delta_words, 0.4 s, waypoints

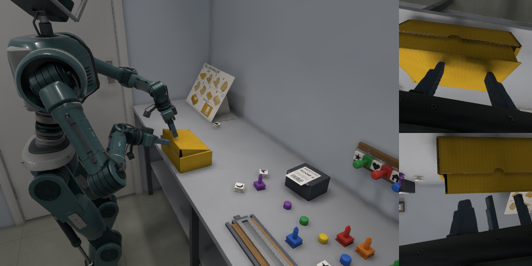R -139 554 1034, 77 43 48, -59 17 79, 0. L -119 562 1158, 28 96 7, -32 2 95, 70. Base. Camera 1456, 0 44 90, 100 0 0

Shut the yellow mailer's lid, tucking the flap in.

R near 1 tipaway 0 open 1 L left 1 down 41 near 4 tipaway 0 B500500500
